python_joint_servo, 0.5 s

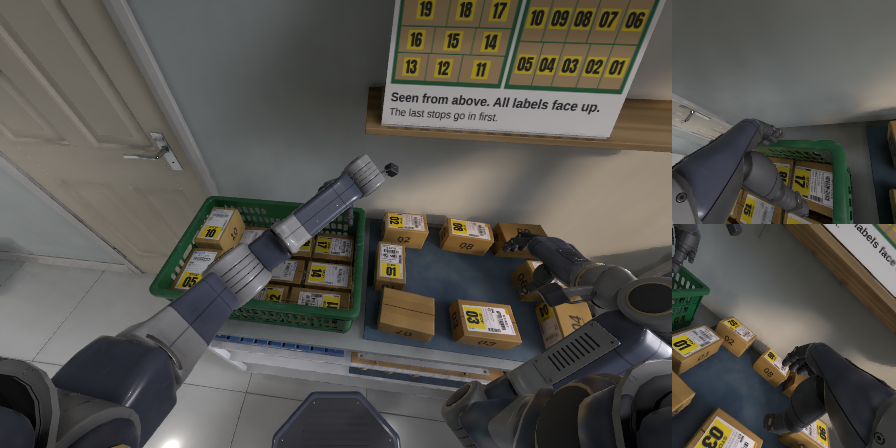R joints 40 14 16 125 38 -101 -36, 383 -389 278, 25 0 -97, 97 -1 25, 76, tips 15 2 124, 21 92 125, 4 92 125, -13 93 122, -28 94 107. L joints -11 59 -47 59 3 -94 73, 611 -15 220, 0 1 -100, -88 -47 0, 96, tips 15 10 124, 21 -103 125, 4 -103 125, -13 -104 122, -28 -102 104. Torso joints 652. Base. Head 0 50. Camera 112 -4 749, 64 0 -77, 0 -100 0
right.servo_j([0.698, 0.239, 0.271, 2.176, 0.658, -1.762, -0.623])
right.gripper.move(0.076)
right.move_thumb(0.015, 0.002, 0.124)
right.move_index(0.021, 0.092, 0.125)
right.move_middle(0.004, 0.092, 0.125)
right.move_ring(-0.013, 0.093, 0.122)
right.move_little(-0.028, 0.094, 0.107)
left.servo_j([-0.189, 1.025, -0.815, 1.023, 0.057, -1.640, 1.271])
left.gripper.move(0.096)
left.move_thumb(0.015, 0.010, 0.124)
left.move_index(0.021, -0.103, 0.125)
left.move_middle(0.004, -0.103, 0.125)
left.move_ring(-0.013, -0.104, 0.122)
left.move_little(-0.028, -0.102, 0.104)
torso.move(0.652)
base.move(0.000, 0.000, 0.000)
head.move(0.000, 0.871)

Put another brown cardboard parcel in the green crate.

right.servo_j([0.686, 0.236, 0.261, 2.188, 0.645, -1.758, -0.610])
right.move_middle(0.004, 0.093, 0.125)
right.move_little(-0.028, 0.094, 0.108)
left.servo_j([-0.177, 1.020, -0.813, 1.028, 0.059, -1.634, 1.264])
left.move_ring(-0.013, -0.105, 0.122)
left.move_little(-0.028, -0.103, 0.103)
base.move(-0.018, -0.060, -0.110)
